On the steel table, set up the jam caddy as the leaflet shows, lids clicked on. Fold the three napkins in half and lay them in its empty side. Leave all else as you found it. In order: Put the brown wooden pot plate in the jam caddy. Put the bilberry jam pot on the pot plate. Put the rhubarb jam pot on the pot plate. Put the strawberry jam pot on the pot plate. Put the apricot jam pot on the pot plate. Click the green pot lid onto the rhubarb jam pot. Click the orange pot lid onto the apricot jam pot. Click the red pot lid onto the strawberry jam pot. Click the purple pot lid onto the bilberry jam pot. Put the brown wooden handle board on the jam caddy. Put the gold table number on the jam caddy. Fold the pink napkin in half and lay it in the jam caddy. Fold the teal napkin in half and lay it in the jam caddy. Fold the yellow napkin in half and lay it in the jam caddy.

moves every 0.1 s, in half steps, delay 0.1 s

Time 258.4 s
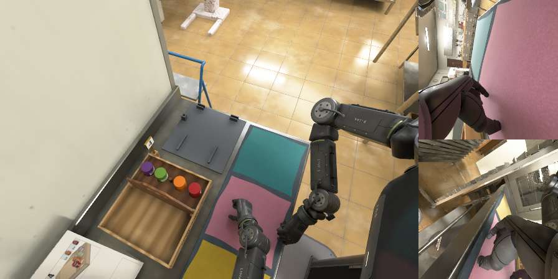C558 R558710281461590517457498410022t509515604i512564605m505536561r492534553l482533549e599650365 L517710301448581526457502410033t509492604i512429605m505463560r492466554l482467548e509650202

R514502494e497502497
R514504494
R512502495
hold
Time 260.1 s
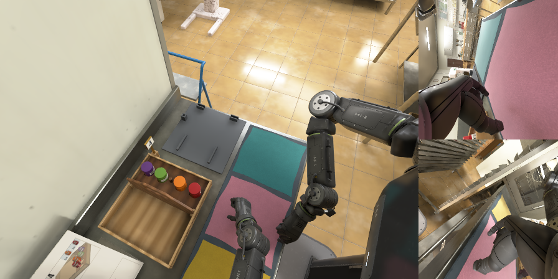C558 R556705282473596512458499409036t512506605i512573606m505536562r492533555l482533550e592640367 L514701300449582526457502410036t513494605i512427605m505463562r492466556l482467550e505643199

R469494514486500469500 L473458486
R471494513487500471500 L475460486
R474494511489500474500 L478464490
R480496511492500479500 L482472491
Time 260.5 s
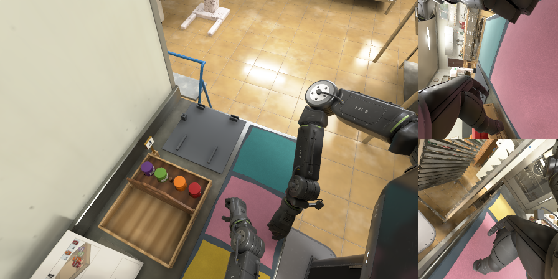C558 R552704283488599505458500409036t512506605i512573606m505536562r492533555l482533550e587632368 L509695298449582526457502410037t513494605i512427605m505463562r492466556l482467550e504638196

R483496508492500485500 L487478494
R490496505495502490500 L491486495
hold
hold
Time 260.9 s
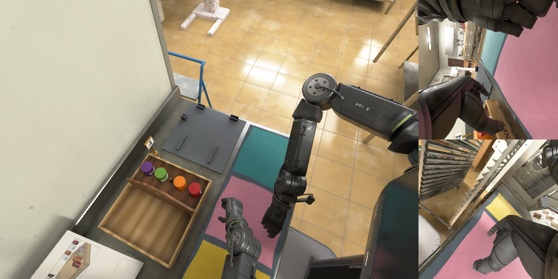C558 R548703285499600500457500410036t512506605i512573606m505536562r492533555l482533550e582624367 L506691296449582526457502410037t513494605i512427605m505463562r492466556l482467550e503634195

hold
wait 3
Rt500498500i501502500m500500503r500500501
Rt500493500i502507500m499503518r500498511l501498505
Rt500488500i504513500m498521536r499508532l501500522
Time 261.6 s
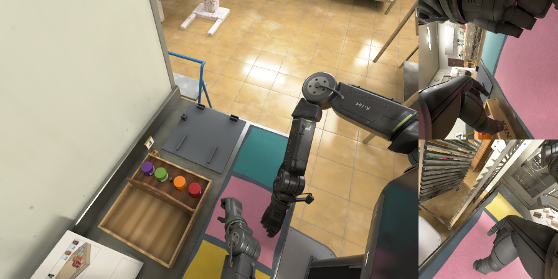C558 R548703285500600500457500410038t512505605i513574606m505536564r492533556l482533550e582624367 L506691296449582526457502410037t513494605i512427605m505463562r492466556l482467550e503634195

Rt501490499i504513498m498541537r497539545l498521539
Rt501490498m499549524r498552536l494551532
Ri502504499r499544515l492552515
Ri501502500l496533499
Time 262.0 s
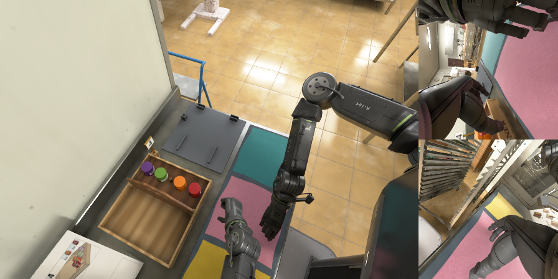C558 R548703285500600500457500410078t513492604i517588604m503579606r490572604l478564592e582624367 L506691296449582526457502410037t513494605i512427605m505463562r492466556l482467550e503634195

Rm500506499r500512498l499514495
Rm500503500
hold
R502504499
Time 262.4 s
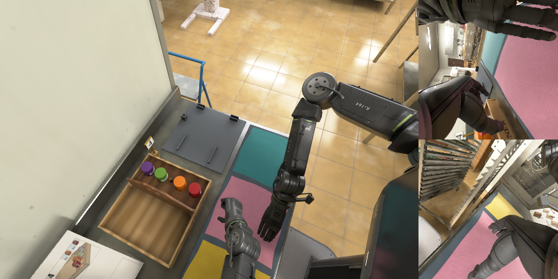C558 R548703285500600500457500410081t513489603i518589604m503590605r489589602l476586587e582624367 L506691296449582526457502410037t513494605i512427605m505463562r492466556l482467550e503634195

R502506499
R502510499l500502499e492498493
R502514501e493502494
R502516501
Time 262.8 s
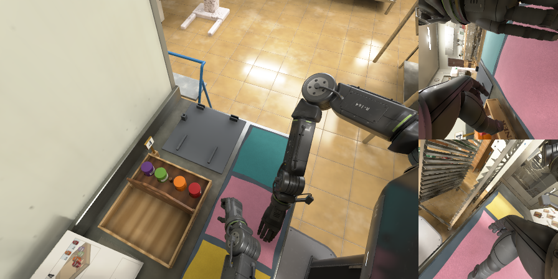C558 R548705285500600500457500410081t513489603i518589604m503590605r489590602l476587586e581624366 L506691296449582526457502410037t513494605i512427605m505463562r492466556l482467550e503634195

R502518499
R502516499
R502514499
R502512499
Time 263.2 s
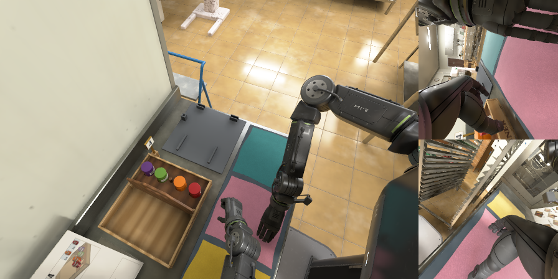C558 R548708285500600500457500410081t513489603i518589604m503590605r489590602l476588586e581626366 L506691296449582526457502410037t513494605i512427605m505463562r492466556l482467550e503634195

R502508501
R502504501
hold
hold
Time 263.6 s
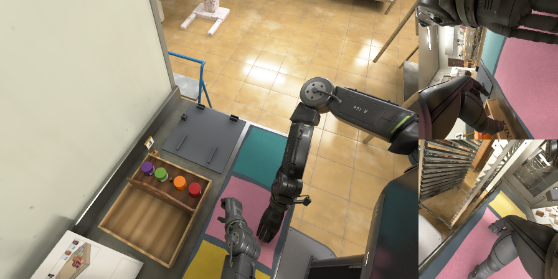C558 R548709285500600500457500410081t513489603i518589604m503590605r489590602l476588586e581627365 L506691296449582526457502410037t513494605i512427605m505463562r492466556l482467550e503634195

hold
R502502499
R502504499
hold
hold
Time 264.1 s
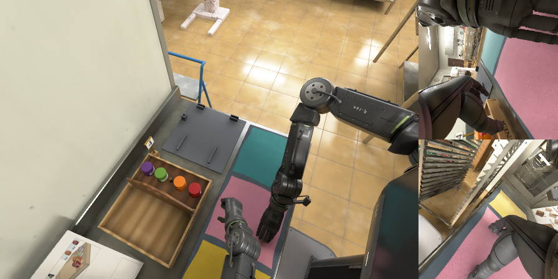C558 R548710285500600500457500410081t513489603i518589604m503590605r489590602l476588586e581628365 L506691296449582526457502410037t513494605i512427605m505463562r492466556l482467550e503634195

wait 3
Rt500502501i500498501m500498500r500498500l500499501
R502500501
Rt500504501i500499500m500499500r500497500l500498501
Rt500508502i500498501m500499500
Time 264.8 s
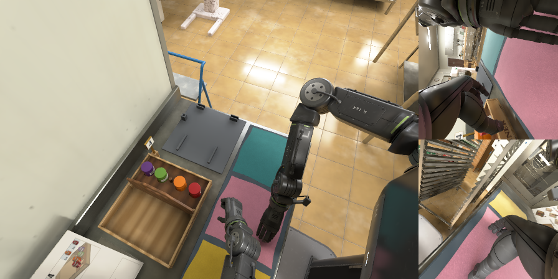C558 R548710285500600500457500410081t513492604i518587605m503589605r490587602l476586587e581628365 L506691296449582526457502410037t513494605i512427605m505463562r492466556l482467550e503634195

Rt500501501m500497500
Rt500501500i500497501m500499500r500497500l500499501
R502500499t500505501i500496501r500495500l500496502
Rt500511502i500494501m500499500
Rt500513502i500494501m500498500
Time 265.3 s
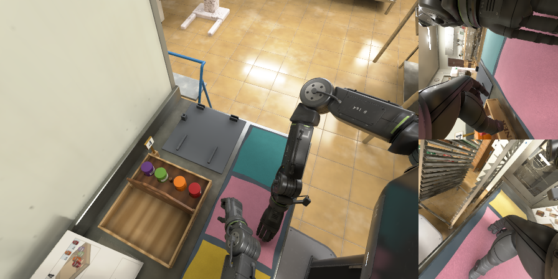C558 R548710285500600500457500410077t513496605i518584606m503587605r490583602l476583588e581628365 L506691296449582526457502410037t513494605i512427605m505463562r492466556l482467550e503634195

hold
hold
Rt500507500r500499500
Rt500507500i500498500m500499500
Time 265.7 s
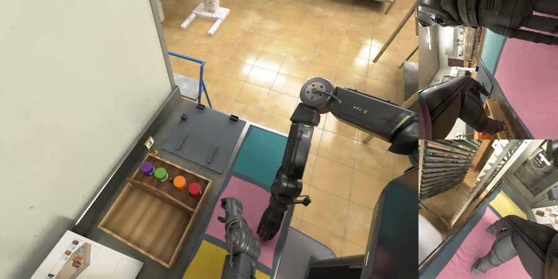C558 R548710285500600500457500410067t512503606i517580606m503585605r490581602l476582589e581627365 L506691296449582526457502410037t513494605i512427605m505463562r492466556l482467550e503634195

Ri500497500r500498500l500499501
Rm500498500
Rt501506500i500498500r500498500l501498501
Ri500498500m500498500
Rt501507500
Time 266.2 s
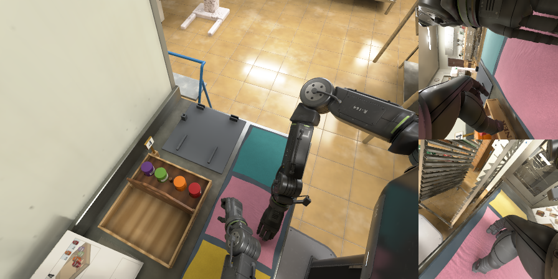C558 R548710285500600500457500410063t512504606i517577606m503583605r490579602l477580590e581627365 L506691296449582526457502410037t513494605i512427605m505463562r492466556l482467550e503634195

Ri500498500m500498500r500498500l500499501
Rt500507500i500498500m500498500
Ri500498500r500498500l500499501
Rt501507500i500498500m500498500
Rt501507499i500498500r500498500l500498501
Ri500498500m500498500
Rt501507499i500497499m500498500r500497500l500499500
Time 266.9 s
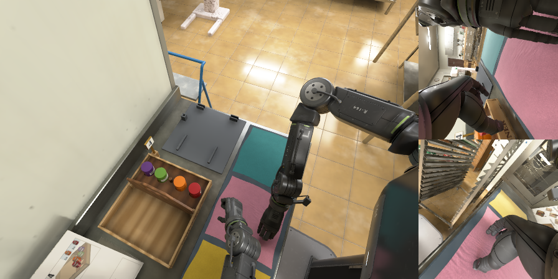C558 R548710285500600500457500410055t513509605i517574606m503580605r490576602l477577591e581627365 L506691296449582526457502410037t513494605i512427605m505463562r492466556l482467550e503634195

Rt500508499i500495499m500496500r500496500l500497501
Rt500508499i500494499m500495500r500495500l500495500
Rt500509499i500494500m500494500r500494500l500494500
Rt500506499m500494500r500494500l500494500
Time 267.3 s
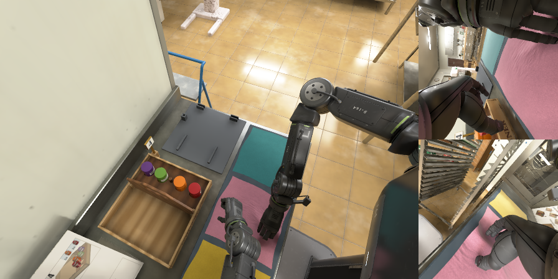C558 R548710285500600500457500410043t513516604i517568605m503575605r490571602l477571592e581628365 L506691296449582526457502410037t513494605i512427605m505463562r492466556l482467550e503634195

Rt500503500i500497500m500494500r500494500l500495500
Ri500497500m500495500r500495500l500496500
Rt500499501m500496500r500496500l500496500
Rt500499500m500496500r500497500
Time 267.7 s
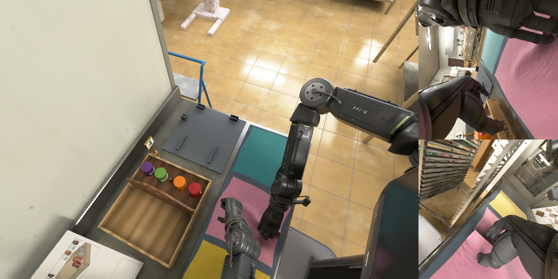C558 R548710285500600500457500410037t513519604i517565605m503571605r490564602l477565592e581628365 L506691296449582526457502410037t513494605i512427605m505463562r492466556l482467550e503634195

Rr500497500l500497500
Ri500498500m500497500r500497500
hold
Ri500499500
R504500501501500502500
R504496499505500506500
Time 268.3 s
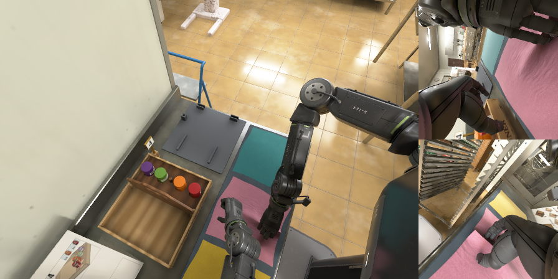C558 R548710285500600500457500410036t513518604i517564605m503570605r490560602l477563592e582628365 L506691296449582526457502410037t513494605i512427605m505463562r492466556l482467550e503634195

R507492496507500512500
R508492494509498519500t500496501i500502500m500497500r500506500l500505500
R508494494511500526500t500490501i500507500m500503500r500509500l500510500
R507498496513500529500t500490500i500508500m500505500r500509500l501508500
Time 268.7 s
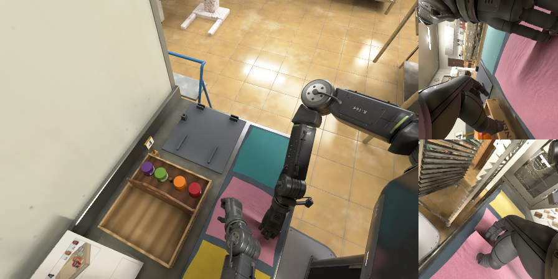C558 R549709284492600504458500409037t513516604i517565605m503567605r490563602l477565592e586633366 L506691296449582526457502410037t513494605i512427605m505463562r492466556l482467550e503634195

R507500496514500531500r500507500
R507498496514500531500l500502500
R508498494514500531500
R508500494514500529500r500501500l499502500
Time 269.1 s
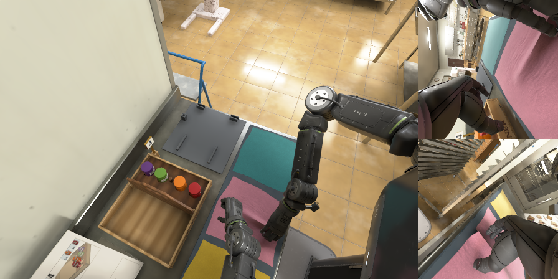C558 R549709284475596511458500409052t513507604i517572605m503572605r490571602l477572592e592641366 L506691296449582526457502410037t513494605i512427605m505463562r492466556l482467550e503634195

R508500494513500527500
Rl500501500
hold
hold
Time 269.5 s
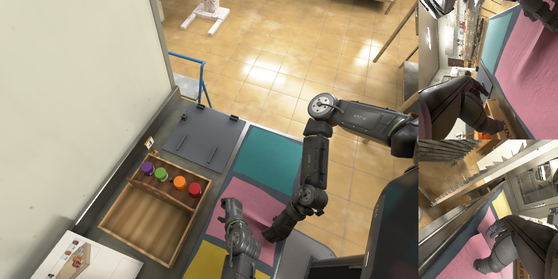C558 R550709283462591518458500409052t513507604i517572605m503572605r490572602l477574592e595646365 L506691296449582526457502410037t513494605i512427605m505463562r492466556l482467550e503634195

hold
Rt500503500i500499500m500498500r500499500l500499500
Rt500506500i500496500m500495500r500495500l500495500
Rm500495500
Rt500505500i500495500m500495500r500495500l500496500
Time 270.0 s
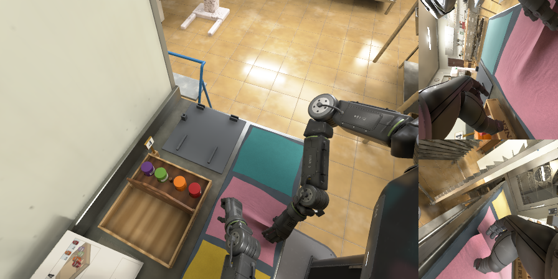C558 R550709283462591518458500409046t513511604i517569605m503569606r490569602l477571592e595646365 L506691296449582526457502410037t513494605i512427605m505463562r492466556l482467550e503634195

Rt500504500i500495500m500495500r500495500l500496500
Rt500504500i500495500m500495500r500495500l500496500
Rt500504500i500495500m500495500r500495500l500496500
Ri500495500m500495500r500495500l500496500
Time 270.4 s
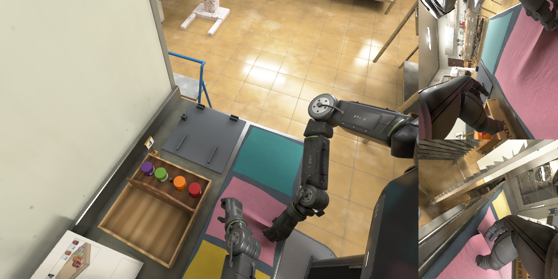C558 R550709283462591518458500409035t513515604i517564605m503563605r490563602l477566592e595646365 L506691296449582526457502410037t513494605i512427605m505463562r492466556l482467550e503634195

Rt500503500i500494500m500495500r500495500l500496500
Rt500503500i500494500m500494500r500495500l500496500
Rt500504500i500494500m500494500r500494500l500495500
Ri500494500m500494500r500494500l500495500
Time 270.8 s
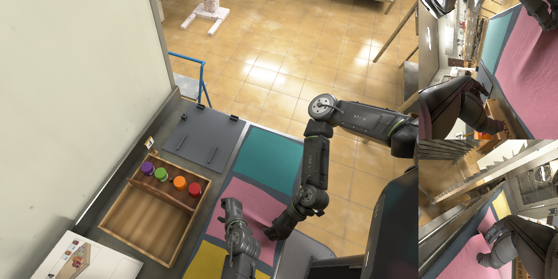C558 R550709283462591518458500409025t513519604i517557606m504557606r490557602l477561592e595646365 L506691296449582526457502410037t513494605i512427605m505463562r492466556l482467550e503634195

Rt500504500i500494500m500494500r500494500l500495500
Rt500504500i500494500m500494500r500494500l500495500
Rt499504500i500494500m500494500r500494500l500494500
Rt499504500i500494499m500494499r500494500l500494500
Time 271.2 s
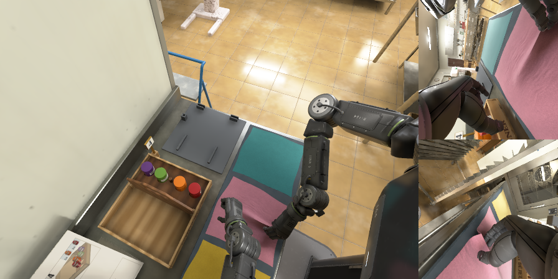C558 R550709283462591518458500409015t513523604i517551606m504550606r490551603l476556592e595646365 L506691296449582526457502410037t513494605i512427605m505463562r492466556l482467550e503634195

Rt500504500i500493499m500494499r500494500l500494500
Rt500505500i500494500m500494500r500494500l501494500
Rt500505500r500494499l501494500
Rt500505500i500495499m500495500r500494499l500494500
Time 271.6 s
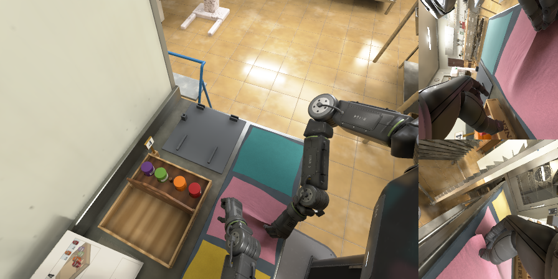C558 R550709283462591518458500409002t513528604i517543605m503542605r490543603l477547592e595646365 L506691296449582526457502410037t513494605i512427605m505463562r492466556l482467550e503634195

Rt500505500l500494500
Rt500507500r500498500
Rt500506499
Rt501510497i500494498m500496498
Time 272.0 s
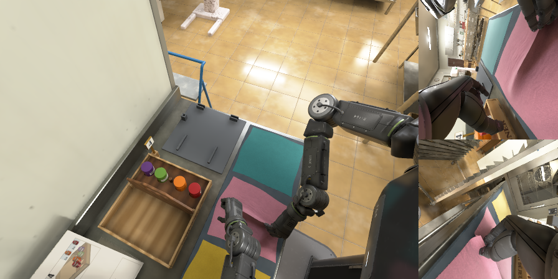C558 R550709283462591518458500409000t512529606i518542605m503541606r490538602l477541592e595646365 L506691296449582526457502410037t513494605i512427605m505463562r492466556l482467550e503634195

Rt502517494i499490496m501493497
Rt502523491i499487495m501492496
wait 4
Lt500503500i501496501m500500507r500500502
Lt500509500i503490501m499494523r500502515l501503507
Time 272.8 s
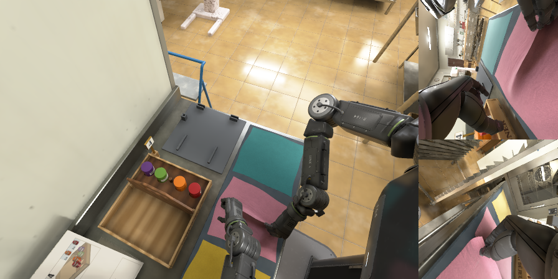C558 R550709283462591518458500409000t511529606i514541605m503540606r490538602l477540592e595646365 L506691296449582526457502410037t513494605i512427605m505463562r492466556l482467550e503634195

Lt500511500i504489500m498472538r498485539l500495528
Lt501510500i504491499m498452535r497456544l496471540
Lt500508498i503494498m499453519r497444530l493445528
Lr500457509l494454511
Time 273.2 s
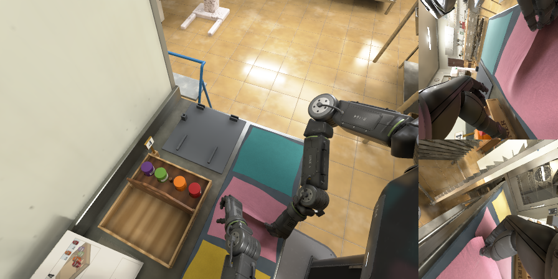C558 R550709283462591518458500409000t511529606i514541605m503540606r490538602l477540592e595646365 L506691296449582526457502410071t513506605i517415606m503430604r489442601l481455586e503634195

Lt500503499r501483500l498474497
Lr501493498l500491496
L504500499t500500501i500497499r500498499l500494497
L506504502
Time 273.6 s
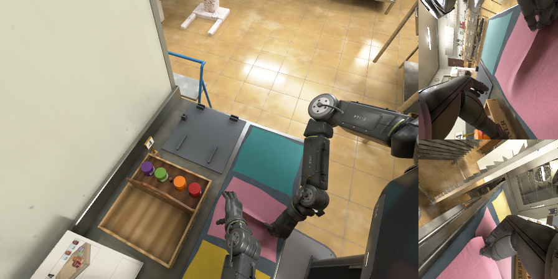C558 R550709283462591518458500409000t511529606i514541605m503540606r490538602l477540592e595646365 L506691296449582526457502410081t513510603i518415605m503411605r490412603l477416588e503634195

L509510505t500497501i500499500m500503501r500503500l500499500
L512516508501500498500
L516520511502500499500t500495501i500503500m500505500r500504500l500503502e502514515
L518522511t500497501i500501500m500501500r500503500
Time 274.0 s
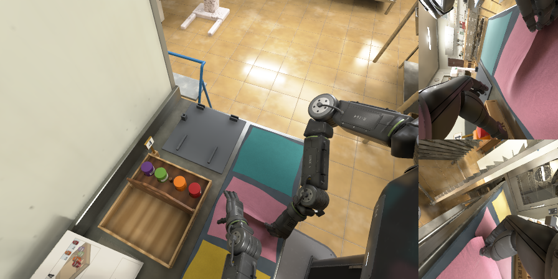C558 R550709283462591518458500409000t511529606i514541605m503540606r490538602l477540592e595646365 L507693297449582526457502410081t513507604i518414605m503414606r490414602l477414587e503636196

L521526512502500499500t500499500r500501500l500499500
L521526512502500499500t500497500i500504500m500504500r500504500l500502501
L521526514t500496501i500503501m500502500r500506500l500504502
L521526514504500499500t500500499i500501500m500501500r500501500l501500500
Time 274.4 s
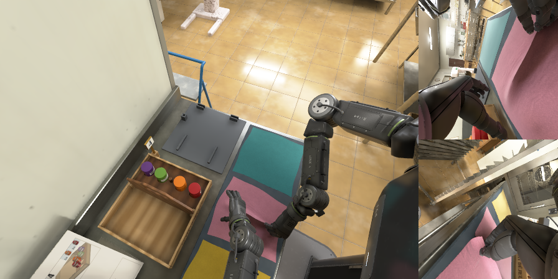C558 R550709283462591518458500409000t511529606i514541605m503540606r490538602l477540592e595646365 L510698300450582527457504410074t513504605i517418606m503417605r490417602l476416588e504640199

L519530514t500497500i500504500m500504500r500504500l500502501
L516534511t500498499i500503499m500505500r500504500l500504502
L514538510t500496500i500503500l500504502
L508536507t500496500i500503500m500504500l500503501
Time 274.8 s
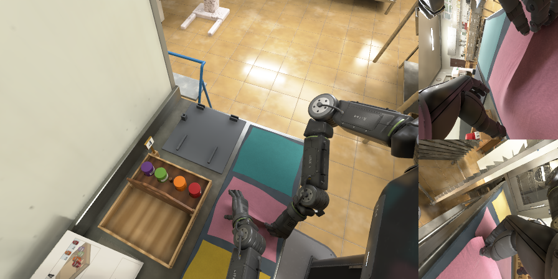C558 R550709283462591518458500409000t511529606i514541605m503540606r490538602l477540592e595646365 L513703302450582529457506410067t513500605i517421605m503421605r490422602l476420590e506646201

L507532504t500496500i500502500m500501500
L503526503t499500500i501500500m500501500
L504518501t500499500i501500500m500501500
Lt500494500i500503500m500503500
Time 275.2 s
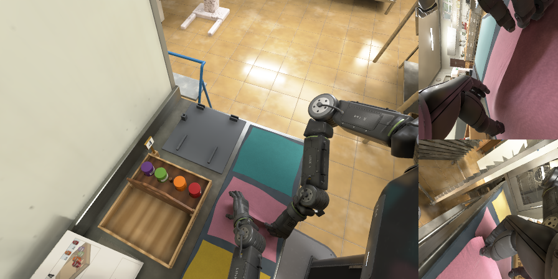C558 R550709283462591518458500409000t511529606i514541605m503540606r490538602l477540592e595646365 L514709303450582529457506410062t513498605i518423606m503423605r490424602l476422590e508649202

Lt500501500i499500500m501500500
Lt500501500i500501500m500501500
Lm500499500
hold
Lm500502500r500501500l500502501
Lt501499500m500501500r500502500
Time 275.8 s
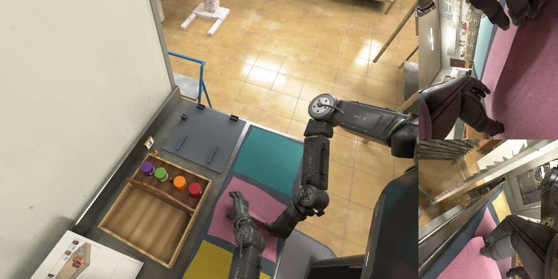C558 R550709283462591518458500409000t511529606i514541605m503540606r490538602l477540592e595646365 L514709303450582529457506410060t512497605i518424606m503424605r490424602l476422590e508649202

Lt501494500i500503500m500502500
Lt501489500i499506500m500503500
L502500501t501489500
Lt500502500i500499500m500500499
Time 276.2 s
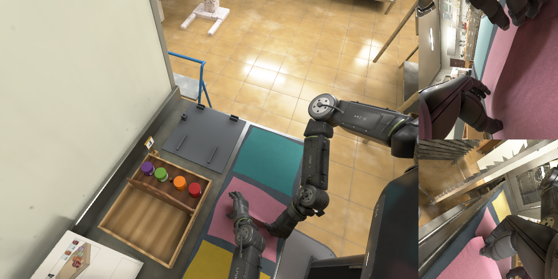C558 R550709283462591518458500409000t511529606i514541605m503540606r490538602l477540592e595646365 L514709303450582529457506410051t512491605i518428606m503427605r490425602l476424591e508649202

Lt500507500m500499500
Lt501509499
Lt501504500i500501500m500501501r500501500l501502500
Lt501496500m500501500r500502500
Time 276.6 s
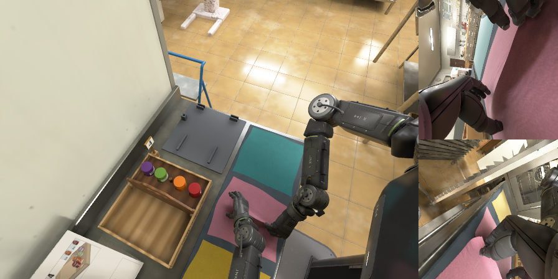C558 R550709284462591518458500409000t511529606i514541605m503540606r490538602l477540592e595646365 L514709303450582529457506410056t512495604i518427606m503427605r490425602l477425592e508649202

Lt501490500i500504500m500502500r500504500l500503500
Lt501487500i500504500m500502500
Lt501488499i500505500m500503500
Lt501504500i500499500m500501500
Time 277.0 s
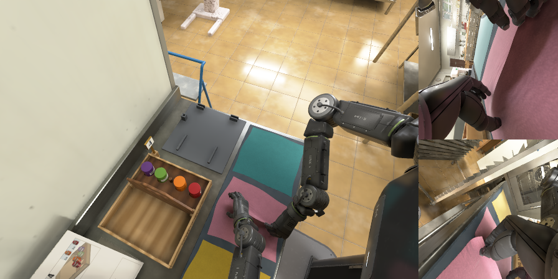C558 R550709283462591518458500409000t511529606i514541605m503540606r490538602l477540592e595646365 L514709303450582529457506410042t512485605i518431606m503429605r490429602l477428592e508649202

Lt501509500
Lt500509500
Lt501504500i500501500m500502500r500502500l500502500
hold
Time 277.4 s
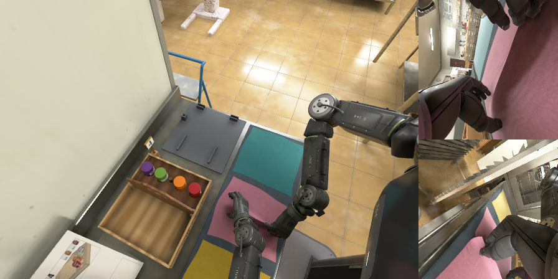C558 R550709283462591518458500409000t511529606i514541605m503540606r490538602l477540592e595646365 L514709303450582529457506410049t512491604i518430606m504430605r490430602l477429592e508649202

Lt501499500i500501500l500502500
Lt501498500r500502500l500502500
Lt501493500i500503500m500502500
Lt501488499i500505499m500503499
Lt501487499i500506499m500503499r500502500l500502500
Lt501489498i500506499m500504499
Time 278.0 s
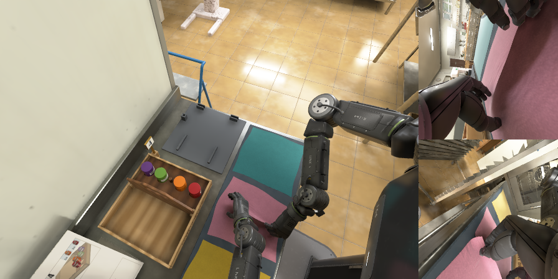C558 R550709283462591518458500409000t511529606i514541605m503540606r490538602l477540592e595646365 L514709303450582529457506410037t513484604i518434605m504433605r490432602l477431592e508649202

Lt500503501i500501501m500501501l500502500
Li500500501m500502501r500503500l500502500
Lt499505501i500500501r500502500l500502500
Lt500499500i500501500r500504500l500503500
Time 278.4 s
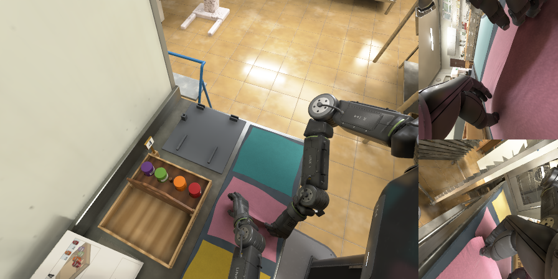C558 R550709283462591518458500409000t511529606i514541605m503540606r490538602l477540592e595646365 L514709303450582529457506410034t513483605i517437605m504436605r490435602l476434592e508649202

Lt501493499i500503499m500501499
Lt500501500i500501500m500502500
Lt500501500i500502500r500502500l500502500
Lt500499500m499500500
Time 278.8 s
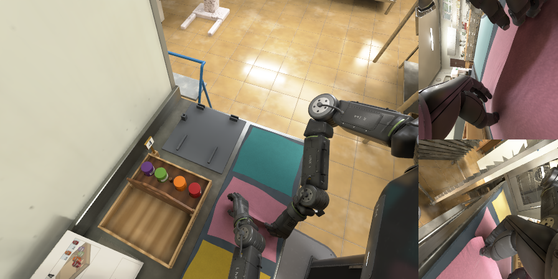C558 R550709283462591518458500409000t511529606i514541605m503540606r490538602l477540592e595646365 L514709303450582529457506410029t513480604i517439605m504438605r490438602l476436592e508649202

Lt500493499i500503500m500501500
Lt501490498i500505499m500502499
Lr500502500l501502500
Lt500493499i500505499m500503500
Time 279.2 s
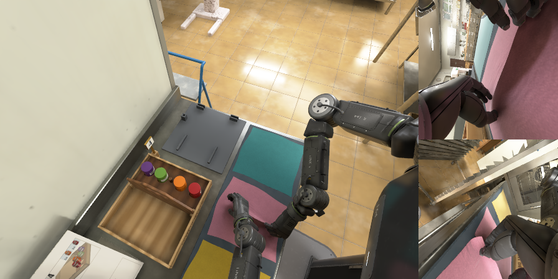C558 R550709283462591518458500409000t511529606i514541605m503540606r490538602l477540592e595646365 L514709303450582529457506410019t513473603i517442605m503440605r490440602l476438592e508649202

Lt500497500m500502500r499505500l500505500
Lt500501501i500501500m500501500r499505500l500505500
Lt499509502i500498501m500501501r499500500l500499500
Li501497501r500498500l500498500
